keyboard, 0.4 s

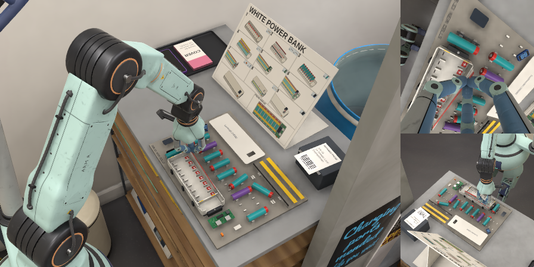R -30 988 826, 3 99 14, 86 -10 51, 0, tips 0 -9 146, 5 4 146, -6 4 145. Base. Camera 1062, 0 74 67, 100 0 0

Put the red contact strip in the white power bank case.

> d2 f8 q1
